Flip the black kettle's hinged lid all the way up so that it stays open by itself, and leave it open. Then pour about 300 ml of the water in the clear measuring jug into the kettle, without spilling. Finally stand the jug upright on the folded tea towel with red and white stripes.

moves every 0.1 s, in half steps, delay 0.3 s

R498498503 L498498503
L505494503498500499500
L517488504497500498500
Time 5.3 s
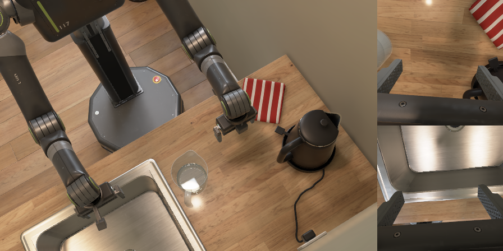C570 R405833307500600500413500451110e364804363 L508834364500600500587500549110e482804428

L539476507492500494500
L564462510488500492476
L580450514485500490500
L594442518480500486460
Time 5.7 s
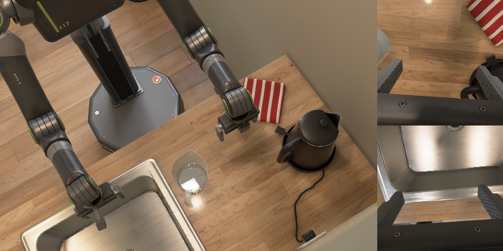C570 R405834307500600500413500451110e364804363 L513831364502600497587499549110e485803430

L602440521476502486460
L605442521474504485460
L607452517468504483460
L609460511461506483471
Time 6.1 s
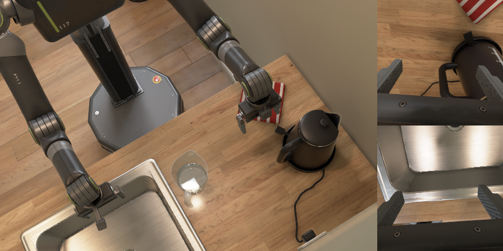C570 R405833307500600500413500451110e364804363 L536818368512597480588499548092e498797437

L605466506461506483500
L594472504462504481500
L572478501468502483500
L545484502479500488500
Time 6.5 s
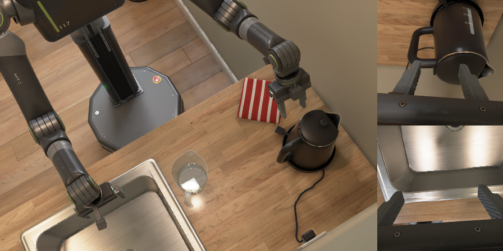C570 R406833307500600500413500451110e364804363 L557810370521588457589500545055e510792450

L521492502487500494500
L504496501
hold
hold
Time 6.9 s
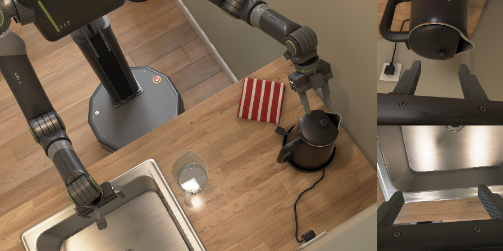C570 R406833307500600500413500451110e364804363 L570807370528577442590500544055e514791457

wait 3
L493496503
L492494502
hold
hold
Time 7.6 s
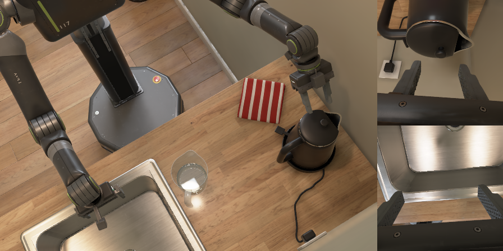C570 R406833307500600500413500451110e364804363 L570807370528576442590500544055e514791458

L496498502
hold
L499504497500498500500
L504514491500496500500
L509528480500496500500
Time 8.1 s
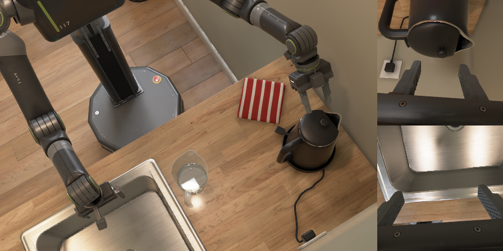C570 R406833307500600500413500451110e364804363 L569807370528576442590500544055e514791458

L514538469500494500500
L514540469500494500500
L510534475501496498500
L506524485
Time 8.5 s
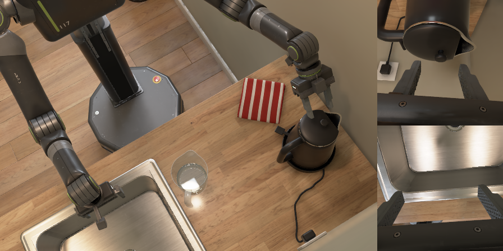C570 R406833307500600500413500451110e364804363 L572813365530577443588501547055e511791452

L501512491498498499497
hold
L496498502
hold
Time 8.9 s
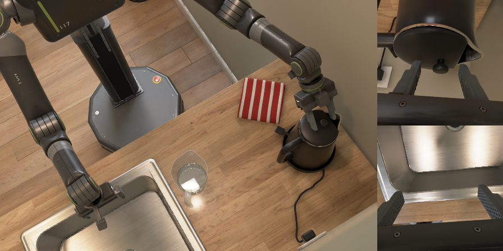C570 R406833307500600500413500451110e364804363 L575820360531577444587500549055e510790447

L496498502500500500497
hold
L496496502500500500497
hold
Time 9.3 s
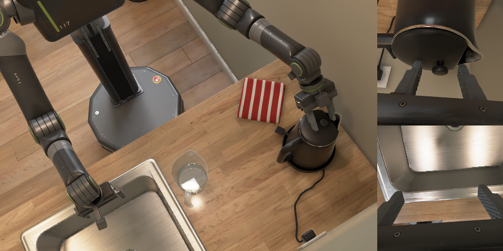C570 R406833307500600500413500451110e364804363 L575820360531577444587500549049e509790447

L496496502500500500497
hold
L496496502500500500497
hold
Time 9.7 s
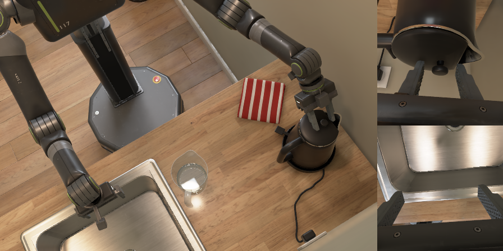C570 R406833307500600500413500451110e364804363 L575820360531577444587500549043e510790447

L496498502501500498497
hold
L494496501498500499497
hold
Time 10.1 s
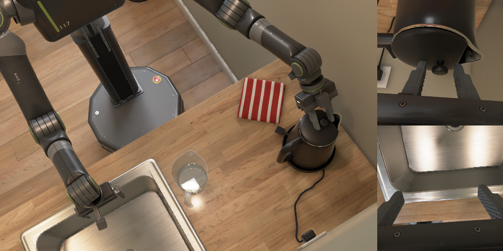C570 R406833307500600500413500451110e364804363 L575820360531577444587500549037e510790446

L495498504500500500497
hold
L496496502500500500497
hold
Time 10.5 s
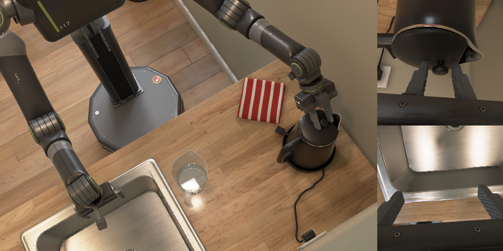C570 R406833307500600500413500451110e364804363 L575820360531576444587500549031e509790447

L496496502500500500497
hold
L496496502500500500497
hold
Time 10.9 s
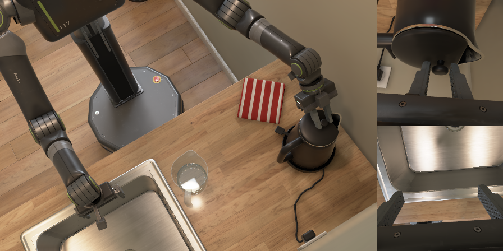C570 R406833307500600500413500451110e364804363 L575820360531577444587500549025e510790447

L496496502500500500497
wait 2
L494494501502500494500
L493490500505500489500
L491484499511500481500
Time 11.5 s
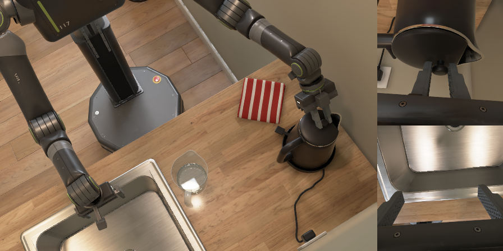C570 R406833307500600500413500451110e364804363 L575820360531577444587500549023e510790446

L488478497516500470500
L485474494519500465500
L483474493520500463500
L480474494522502461500
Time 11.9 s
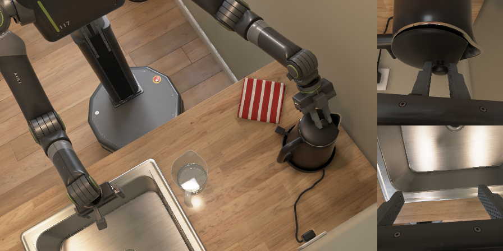C570 R406833307500600500413500451110e364804363 L574817360540576449587487548023e507792445

L478474493522502461500
L477478491522500461500
L475480490522500461500
L473482489522500461500
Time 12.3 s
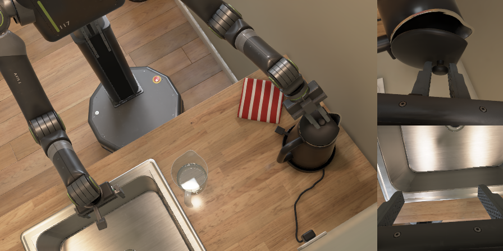C570 R406833307500600500413500451110e364804363 L571811358564567462576451542023e500798440

L473484489520500463500
L472486488522500464500
L472490488523500463500
L470492487522502461500
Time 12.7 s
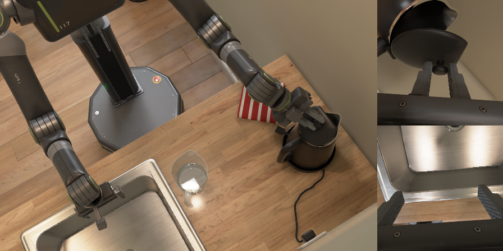C570 R405833307500600500413500451110e364804363 L567808356580552471560427534023e490803434

L472494488523500463500
L472498488522500464500
L472500488520502467500
L477500491515502474500
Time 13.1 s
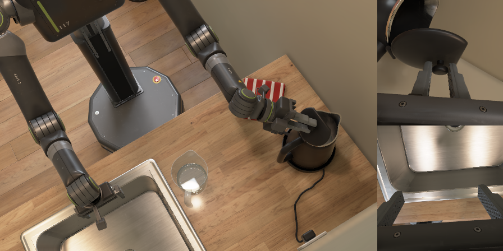C570 R405833307500600500413500451110e364804363 L561805353594527479531407518023e481807430

L485500494511500483500
L491500499505500493500
hold
hold
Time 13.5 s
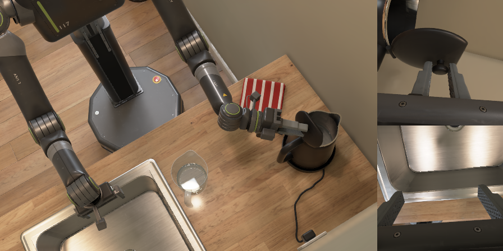C570 R405833307500600500413500451110e364804363 L557805350598510481511401507023e475809429

hold
L494500501500500500526
hold
L496500502
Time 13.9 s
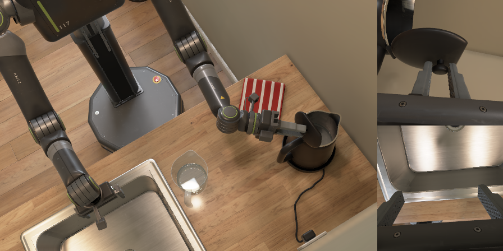C570 R406833307500600500413500451110e364804363 L557805350598509481510401506023e475809429

hold
hold
hold
hold
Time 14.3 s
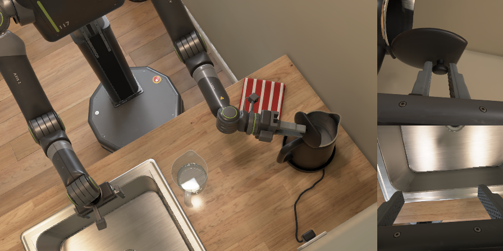C570 R405833307500600500413500451110e364804363 L556805350598509481510401506026e474809429

hold
L498498503
L491496503
L482496502
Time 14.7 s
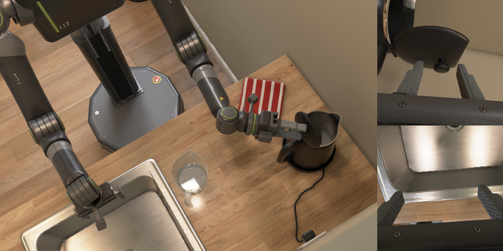C570 R405833307500600500413500451110e364804363 L556805350598509481510401506049e474809429

L466496501499500504500
L449494497499500509500
L432494490495498518500
L419498481494498530503
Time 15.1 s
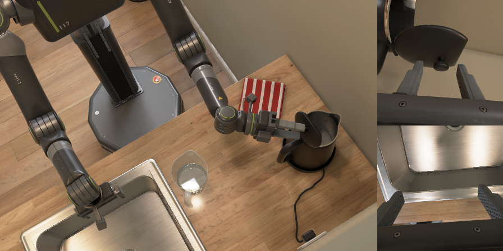C570 R405833307500600500413500451110e364804363 L554805350598510481511401506049e472810429

L410506468495502540500
L404518459495506550505
L401530457496512555500
L400540458495516557505
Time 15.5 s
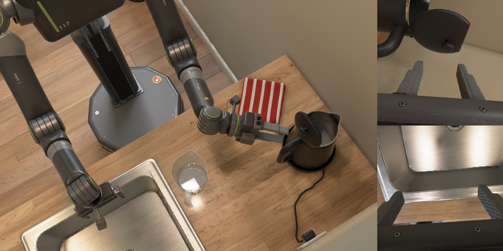C570 R405833307500600500413500451110e364804363 L538805346595526481529405510049e463810424

L401544461495518557500
L399546463493522556500
L396546465492522555500
L394546467492522555500
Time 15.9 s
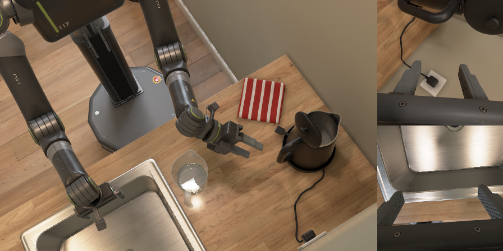C570 R405834307500600500413500451110e364804363 L516813336573561471566425508055e458806418

L393540466490520556500
L392536467490516556500
L404526471489512551500
L419516476491508545500
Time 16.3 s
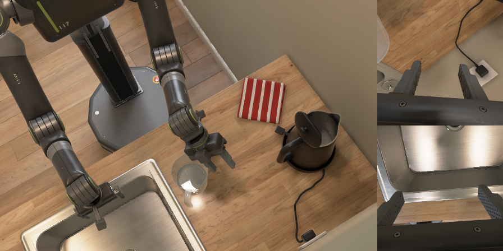C570 R405833307500600500413500451110e364804363 L492823328537583458591458498055e456805417

L441510484495506533500
L462506491497502522500
L482502498
hold
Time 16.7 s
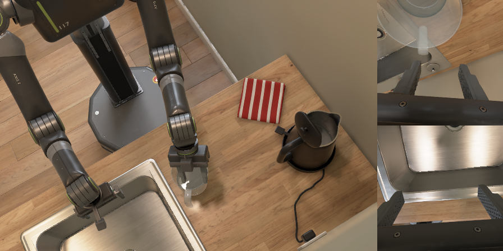C570 R405834307500600500413500451110e364804363 L472828321502587451599493491055e455804416

hold
hold
hold
hold
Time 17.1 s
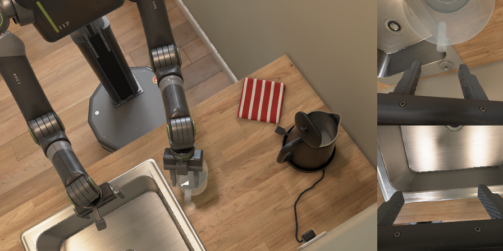C570 R405834307500600500413500451110e364804363 L468829320496587450600499491055e455803416

L505500506
L505500506499502502500
hold
L499498504500500500500
L499498504
hold
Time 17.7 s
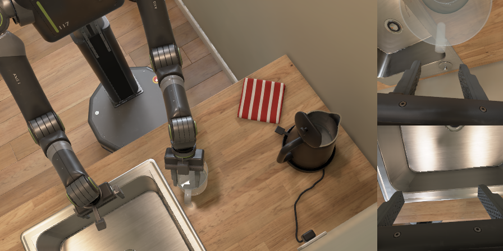C570 R405834307500600500413500451110e364804363 L469829320495587450600500490055e456804416

L500506500
L499516494
L497534486
L496554481
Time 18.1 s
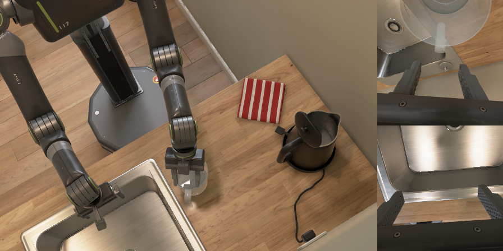C570 R405833307500600500413500451110e364804363 L469830320495587450600500490055e456804416

L497562476
L495562475
L496556478
L497544483
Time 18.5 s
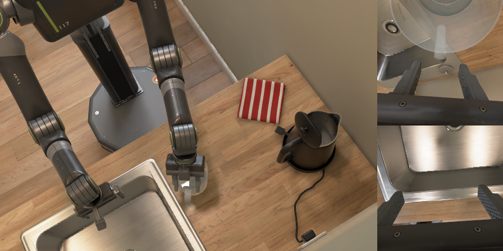C570 R405834307500600500413500451110e364804363 L468841315495587451600500490055e456801414

L500530490
L501516498
L502506504
L500498507
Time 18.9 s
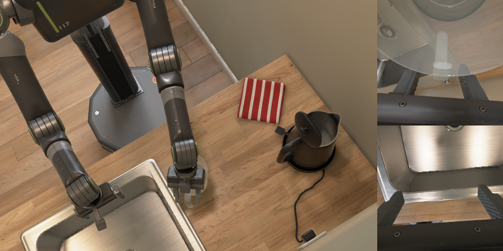C570 R405834307500600500413500451110e364804363 L468851310495587451600500490055e456793409

hold
L497496508500500500460
L499498509500500500460
L499496509500500500460
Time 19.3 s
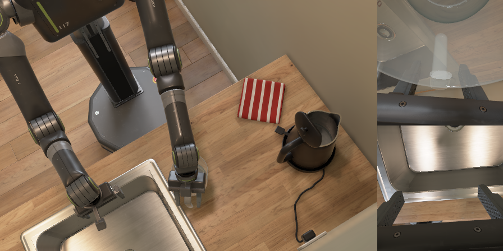C570 R405834307500600500413500451110e364804363 L468853309495587450600500490055e457792408

hold
hold
L499496509500500500460
L499494509500500500470
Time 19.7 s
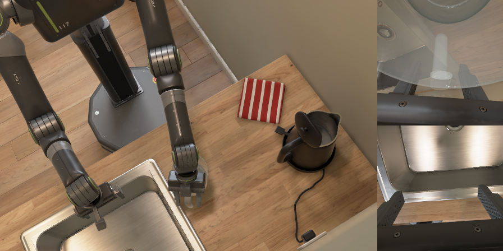C570 R405834307500600500413500451110e364804363 L468853309495587451600500491044e457791408

hold
hold
hold
hold
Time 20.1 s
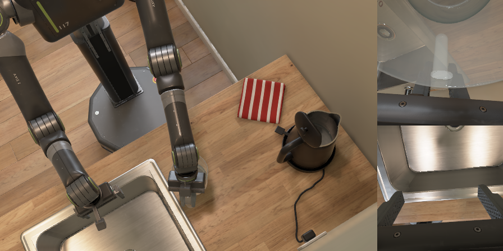C570 R405834307500600500413500451110e364804363 L468853309496587451600500491022e457792408

hold
hold
hold
hold
